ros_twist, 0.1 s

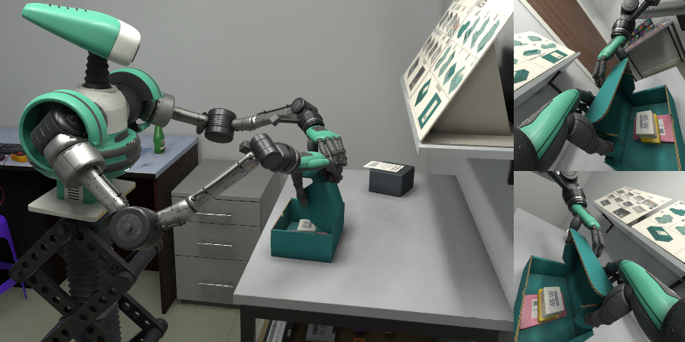R 628 -89 170, 27 33 -90, 56 71 43, 78, tips 15 0 125, 21 93 125, 4 93 125, -13 93 122, -27 93 108. L 637 47 170, 20 -38 -90, -42 80 -43, 75, tips 14 -2 125, 21 -91 125, 4 -92 125, -13 -89 122, -28 -91 109. Base. Camera 721 -1409 636, -17 94 -30, 98 18 -1

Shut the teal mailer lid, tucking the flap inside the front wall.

right_twist: {linear: {x: -0.057, y: 0.009, z: -0.070}, angular: {x: -0.01, y: 0.00, z: 0.18}}
right_gripper: {position: 0.076}
right_thumb: {thumb_x: 0.000, thumb_y: 0.000, thumb_z: 0.000}
right_index: {index_x: 0.000, index_y: 0.000, index_z: 0.000}
right_middle: {middle_x: 0.000, middle_y: 0.000, middle_z: 0.000}
right_ring: {ring_x: 0.000, ring_y: 0.000, ring_z: 0.000}
right_little: {little_x: 0.000, little_y: 0.000, little_z: 0.000}
left_twist: {linear: {x: -0.056, y: -0.001, z: -0.072}, angular: {x: 0.00, y: -0.01, z: -0.21}}
left_gripper: {position: 0.067}
left_thumb: {thumb_x: 0.001, thumb_y: 0.014, thumb_z: 0.000}
left_index: {index_x: 0.000, index_y: 0.000, index_z: 0.000}
left_middle: {middle_x: 0.000, middle_y: 0.000, middle_z: 0.000}
left_ring: {ring_x: 0.000, ring_y: 0.013, ring_z: 0.000}
left_little: {little_x: 0.001, little_y: 0.020, little_z: 0.000}
cmd_vel: {linear: {x: 0.000, y: 0.000}, angular: {z: 0.00}}
